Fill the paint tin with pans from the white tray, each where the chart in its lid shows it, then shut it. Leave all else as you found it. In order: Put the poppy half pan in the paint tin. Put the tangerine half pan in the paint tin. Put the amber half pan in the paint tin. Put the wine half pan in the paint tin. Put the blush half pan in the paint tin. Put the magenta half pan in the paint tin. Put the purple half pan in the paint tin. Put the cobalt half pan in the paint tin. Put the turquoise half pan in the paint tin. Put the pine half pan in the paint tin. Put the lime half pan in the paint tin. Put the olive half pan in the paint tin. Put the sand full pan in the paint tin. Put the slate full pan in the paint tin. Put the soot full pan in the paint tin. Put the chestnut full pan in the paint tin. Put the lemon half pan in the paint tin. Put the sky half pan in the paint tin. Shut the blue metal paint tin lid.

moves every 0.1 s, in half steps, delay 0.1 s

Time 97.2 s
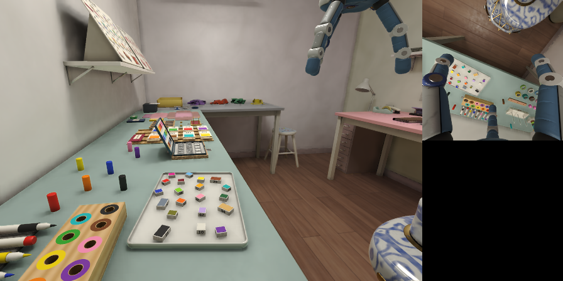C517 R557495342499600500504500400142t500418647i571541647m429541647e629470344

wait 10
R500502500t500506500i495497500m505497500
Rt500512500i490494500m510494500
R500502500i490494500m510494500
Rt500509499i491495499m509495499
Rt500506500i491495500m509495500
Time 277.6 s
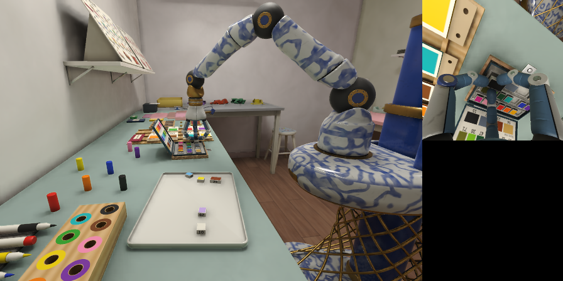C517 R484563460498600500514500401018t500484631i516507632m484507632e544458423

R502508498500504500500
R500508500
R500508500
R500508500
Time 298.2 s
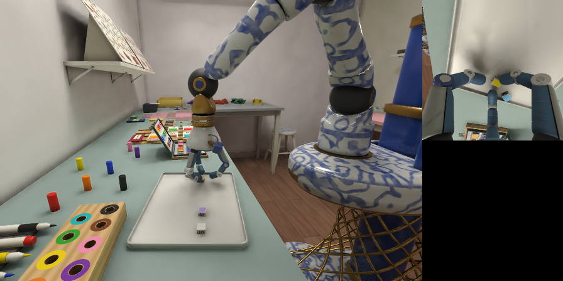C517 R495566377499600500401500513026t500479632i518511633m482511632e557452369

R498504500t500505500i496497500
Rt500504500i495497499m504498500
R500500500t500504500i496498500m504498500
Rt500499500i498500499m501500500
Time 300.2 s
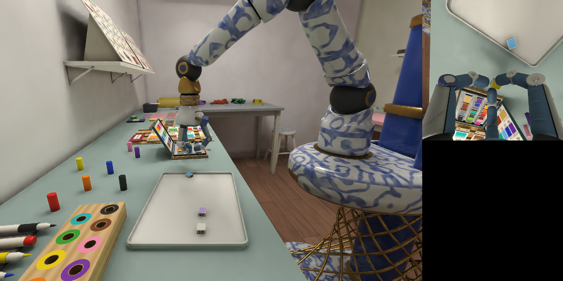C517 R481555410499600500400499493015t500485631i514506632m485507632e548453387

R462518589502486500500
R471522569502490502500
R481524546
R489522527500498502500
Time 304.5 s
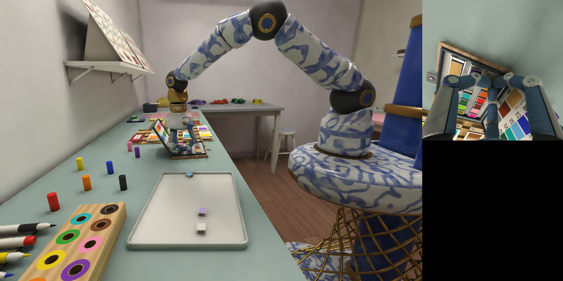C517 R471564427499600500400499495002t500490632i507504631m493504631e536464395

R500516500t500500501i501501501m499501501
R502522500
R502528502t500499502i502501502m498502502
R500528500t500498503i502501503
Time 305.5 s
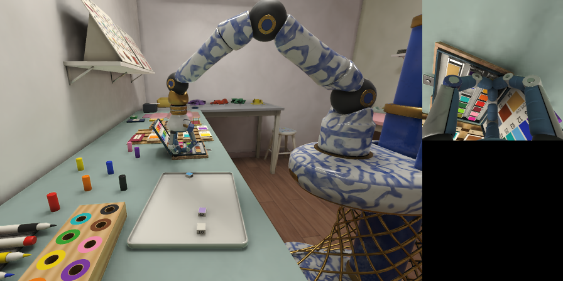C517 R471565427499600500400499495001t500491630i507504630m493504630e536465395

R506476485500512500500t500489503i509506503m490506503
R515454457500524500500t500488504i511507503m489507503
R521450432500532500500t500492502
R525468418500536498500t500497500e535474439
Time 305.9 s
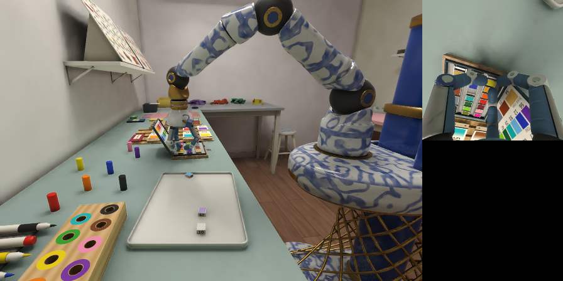C517 R474558420499600500401499510024t500480633i517510633m483510633e541460390

R525486412500538498500
R526496410500540500500
R528504410500540500500
R528508410498538500500
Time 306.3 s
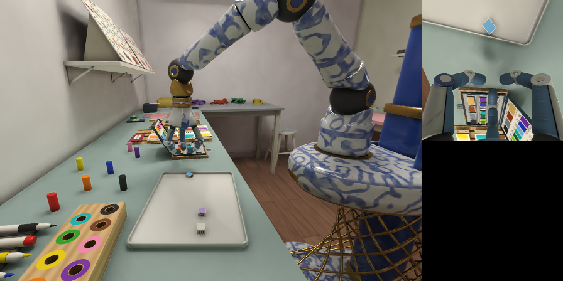C517 R480557399499600501409499541026t500479632i518511633m482511633e548456377

R527514414498534500500
R524520424500528500500
R518522444500520498500
R512520463
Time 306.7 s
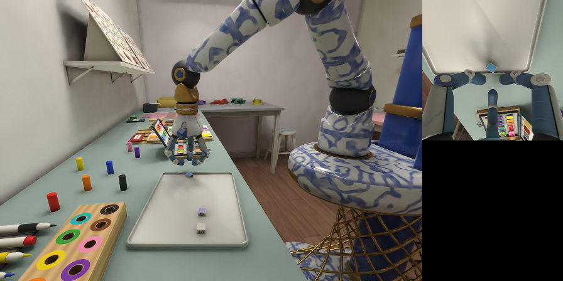C517 R484561386499600501417499556027t500479632i518511633m482511633e552456369

R506516483498504500500
R503512492
R500508498
hold
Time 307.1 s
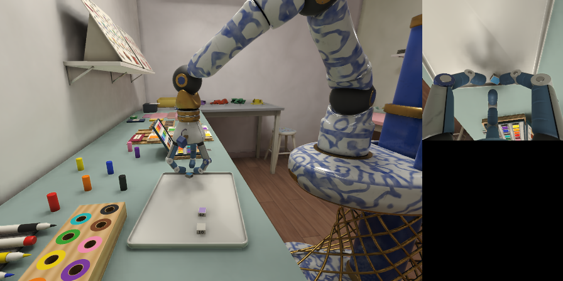C517 R485563383499600500418500557027t500479632i518511633m482511633e552457368

hold
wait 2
R502506500
R506514501500498500500
R504516502
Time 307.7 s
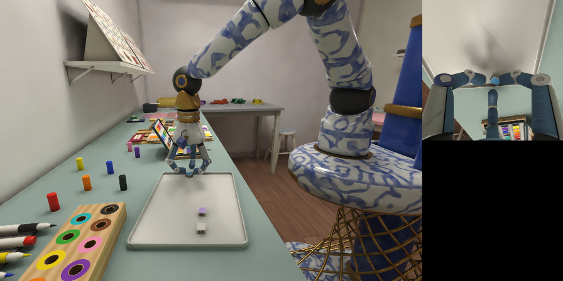C517 R485564383499600500418500557027t500479632i518511633m482511633e552458368

R502512502t500503500i497498500m503498500
R500508500t500505500i495497500m505497500e497506492
Rt500505500
Rt500504500i495497499m505497499
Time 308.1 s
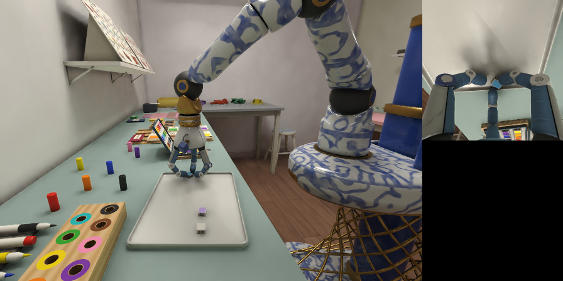C517 R486567383500600500418500557020t500482632i516509633m484509633e551459367

Rt500503500i499499499m501499499
Rt500500499i497498498m503499498
R500500500t500501498i495498496m505498496
hold
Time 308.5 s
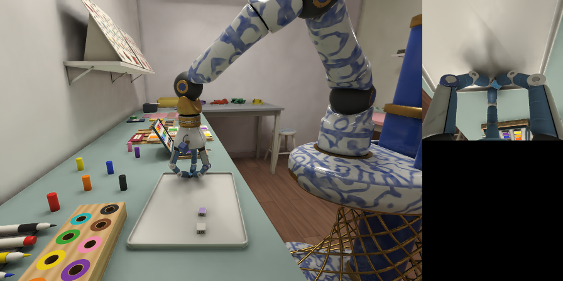C517 R486567383499600500418500557016t500485632i515507633m485507633e551459367

Ri494498497
hold
hold
hold
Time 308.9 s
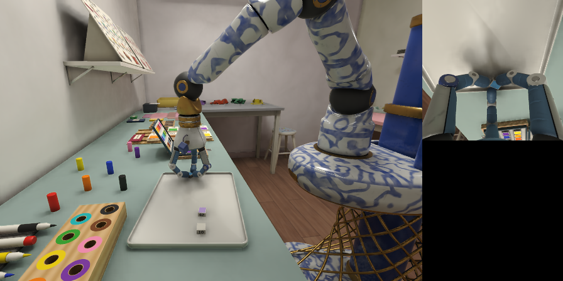C517 R486567383499600500418500557015t500486631i515506632m485506632e551459367

hold
R500486502500498500500
R499470510500494500500
R496458536500486500500
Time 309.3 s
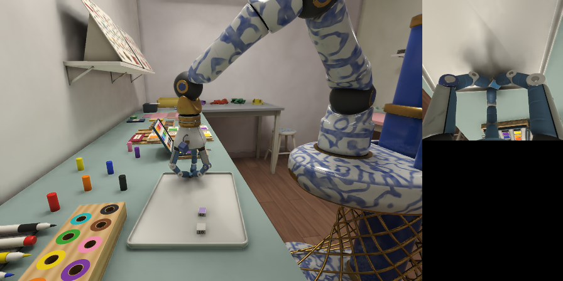C517 R486564384499600500417500555015t500486631i515506633m485506632e552457367

R493456564500476500500
R493462582500468500500
R492472590500464500500
R490482591502462500500
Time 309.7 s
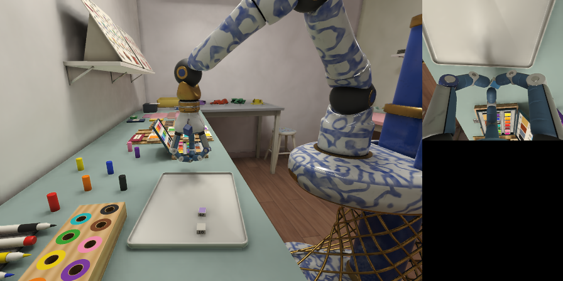C517 R484557397499600500408499540015t500486631i515506633m485506632e551453377

R491490589502462500500
R491494588500462500500e479506546
R492498590500462500500
R490504593502464500500
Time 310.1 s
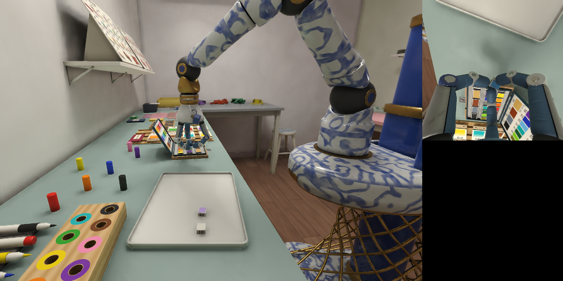C517 R482555418499600500400499510015t500486631i515506633m485506632e547453388

R492508594502466500500
R491516584500470500500
R493522568500476500500
R497524546502486500500
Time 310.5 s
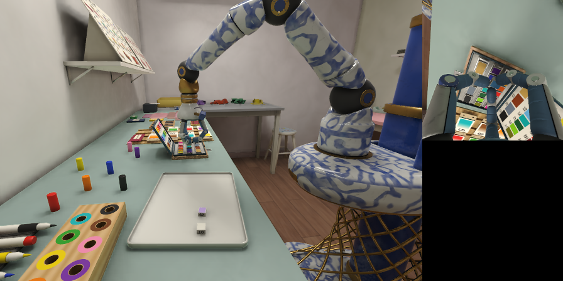C517 R481557434499600500401499490015t500486631i515506633m485506632e542457399

R499522526
R499516510
R500510504
R500504500
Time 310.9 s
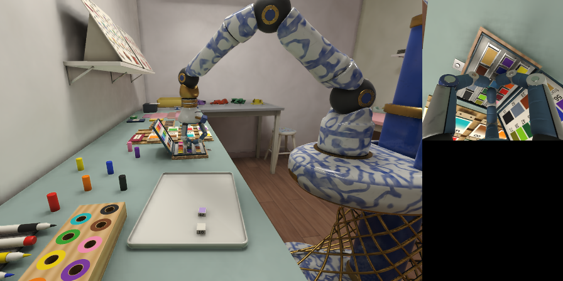C517 R480562439499600501401500486015t500486631i515506633m485506632e540459401

hold
hold
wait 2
R500502500
R500506498498506500500
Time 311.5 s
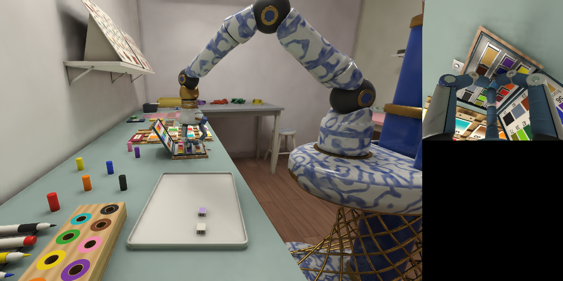C517 R480562439499600501401499486015t500486631i515506633m485506632e540459400

R500510496498508500500
R500510498500506500500
R500508498
R500508500
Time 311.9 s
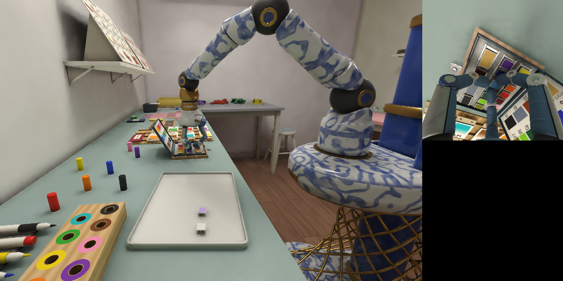C517 R480564438499600501400500490015t500486631i515506633m485506632e539460400

R500506500
hold
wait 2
Rt500499500i496500497m504500498
Rt500497501i499502499m501502499
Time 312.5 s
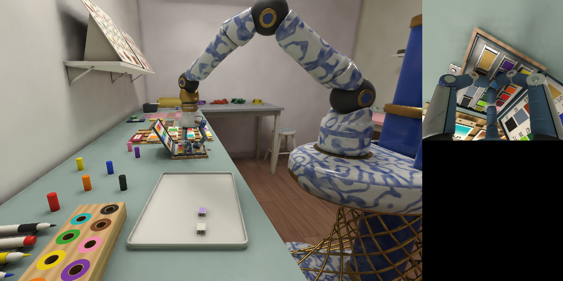C517 R480565438499600501400499490015t500486631i515506632m485506632e539460400

Rt500495502i502504500m499503500
Rm498503501
Ri503503501m498503501
Ri502501500m498501500
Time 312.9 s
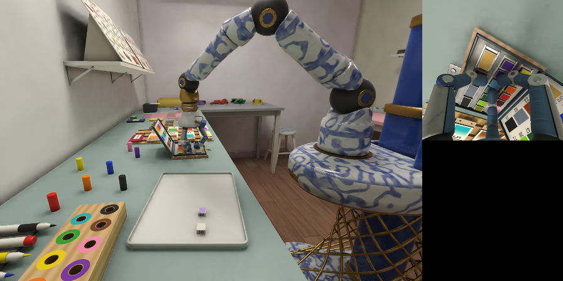C517 R480565438499600501400499490021t500481632i516509632m484509633e539460400

R498496500
R494490501t500502500i499499500m501499500
R490490501t500505500i496498500m504498500
R490494501t500505500
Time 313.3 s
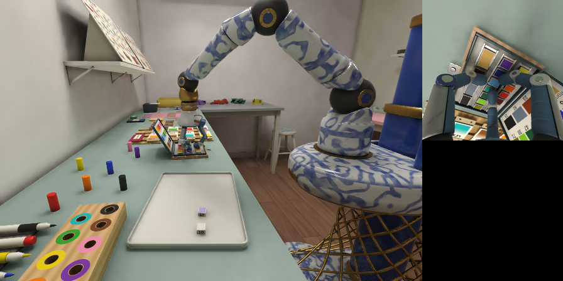C517 R479563438499600501400499490020t500483633i516509632m484509632e539460400

Rt500505500i496498500m504498500
R498500500t500504500i496498500m504498500
Rt500504500i496498500m504498500
Rt500501500i498499500m502499500
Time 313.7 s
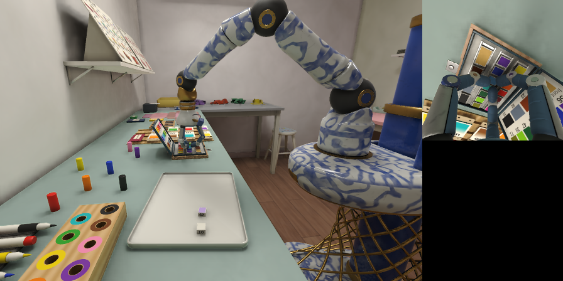C517 R478563438499600501400500490008t500489633i511507633m489507633e539461401

R500502500t500502499i497498498m503498498
Rt500501500i499499500m501499500
R500504500t500501499i499499499m501499499
R500504500t500502498i497498498m503498498
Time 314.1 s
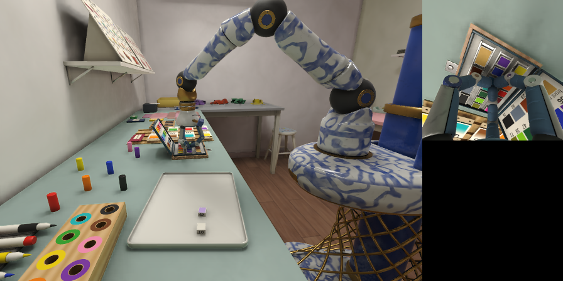C517 R478564438499600501400499490005t500490632i510505632m491505632e538461401

R500510500t500500501i500500501m500500501
R500516500t500500501i499500500m501500500
R500522500t500502499i498499499m502499499
R500528500t500502499i497498499m503498499
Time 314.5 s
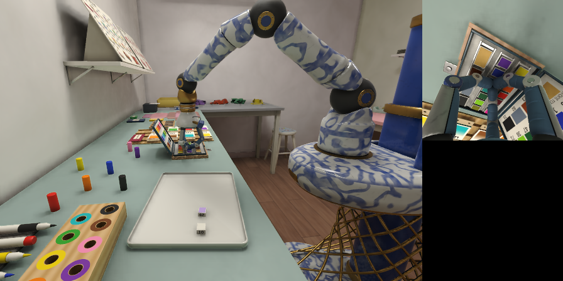C517 R478565439499600501400499490001t500492630i508505630m492505630e538462401

R500528500
hold
hold
R500510500t500500502i499500501m501499501
R500490500498500500500t500492503i506504502m494503502e505496494
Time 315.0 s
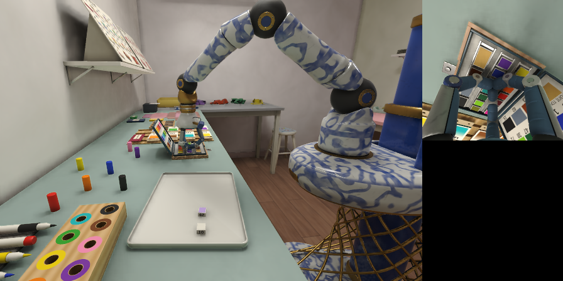C517 R478565439499600501400499490000t500492629i507504629m492504630e538462401

R498460500498498504500t500482503i515509503m485508503
R494428501499498508500t500479503i519511502m481511502
R474412503499498512500t500484502i515509502
R449416503499498512500
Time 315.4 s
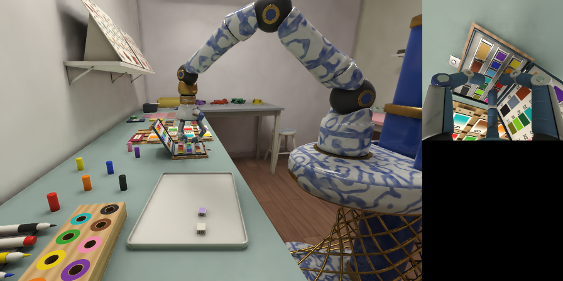C517 R474551439493600500401493489041t500471634i524514632m475514632e542457401

R431424503499496514500
R421434502499496514500t500499500
R415446501499496514500t500500499
R414458499499498512500
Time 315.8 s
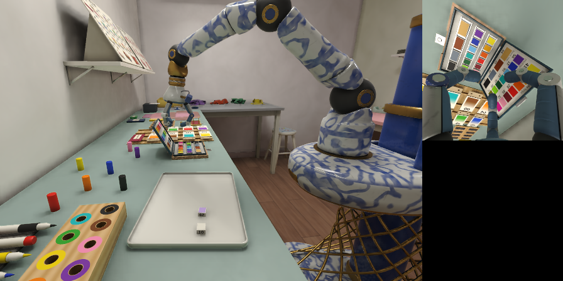C517 R460539439485599499402485486046t500469634i526515633m473515632e540459404

R424474500499498512500
R438490499
R456504499497500506500
R472512499
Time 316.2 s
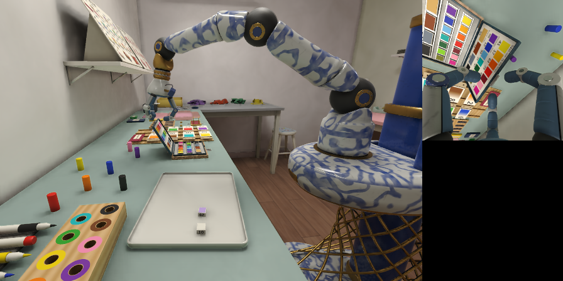C517 R446536439480598497403480486046t500469633i526515633m473515632e534468408

R488510499
R496508500
R498504500
hold
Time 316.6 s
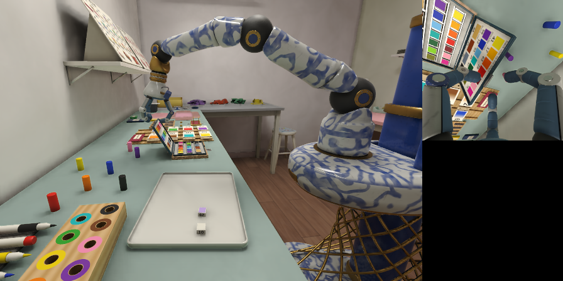C517 R445538439479598497403479486046t500469633i526515633m473515632e533470409

hold
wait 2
R502518500
R504536500
R512542501
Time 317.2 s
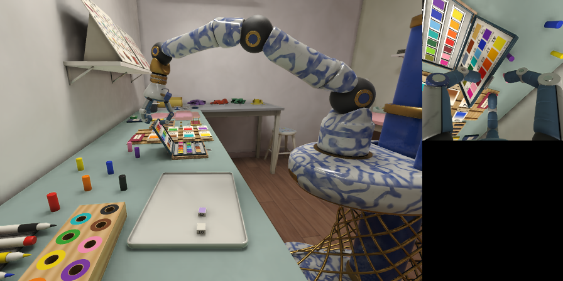C517 R445541439479598497403479486046t500469633i526515633m473515632e532471409

R520532502e504490484
R522512502
R522496502
R528484505502500498500
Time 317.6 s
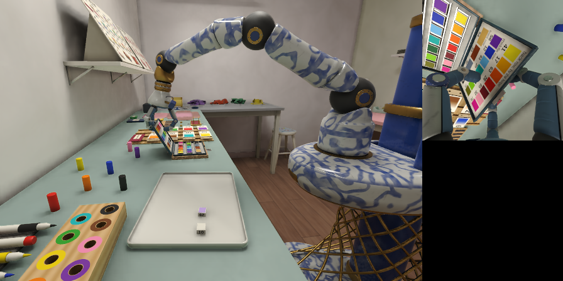C517 R450544439479598497403479486046t500469633i526515633m473515632e534467406

R536478506503500494500
R546476507501500486500
R555478508502500482500
R561482509502500480500
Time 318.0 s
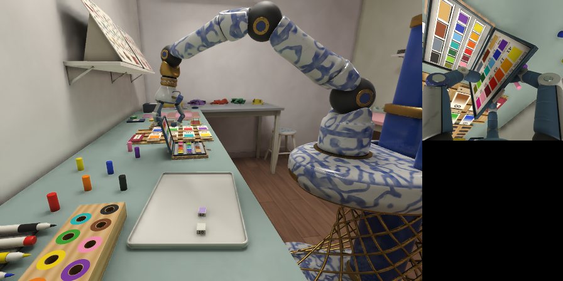C517 R460540441488599499402488486046t500469633i526515633m473516632e538462405

R565488509502500480500
R563500509502500482500
R561512509503500486500
R555524508
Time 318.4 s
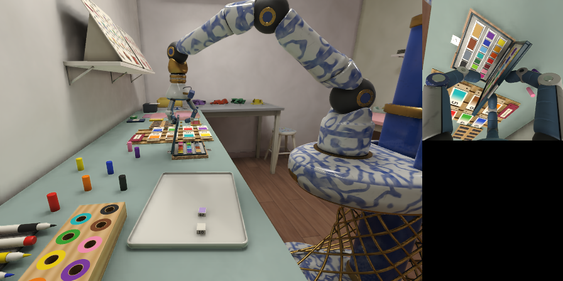C517 R472540443498600500401498486046t500469633i526516633m473516632e542457403

R550532507500500496500
R540536506
R532536503500500504500
R526536503499500512500
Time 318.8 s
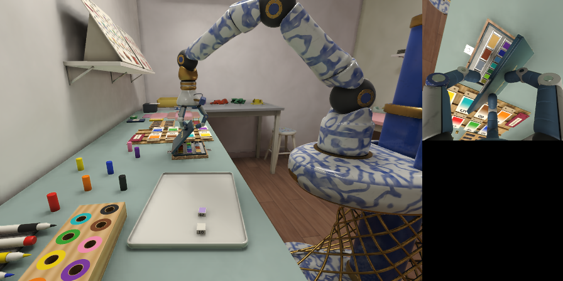C517 R481549444496600500401497486046t500469633i526515633m473516632e545454403

R524534505496500520500
R524532505495500528500
R522532502494500536500e542466525
R520532502494500540500
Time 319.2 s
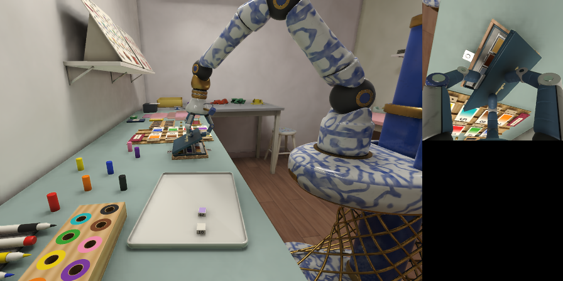C517 R485556444475597496404475486046t500469633i526515633m473516632e551448406

R516532502496500538500
R514528503497500532500
R512522501497500526500
R510512501497500510500
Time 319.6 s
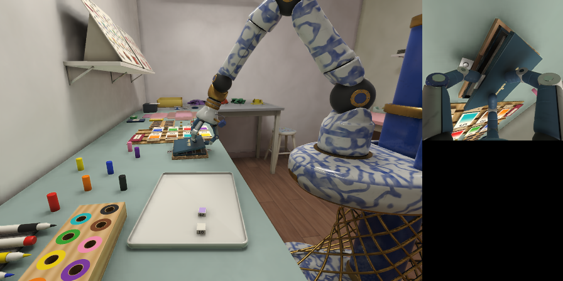C517 R487561445456589494412455487046t500469633i526515633m473516632e559444418

R512502503501500490500
R516500502503498476500
R522502502505500470500
R522502504505500468500
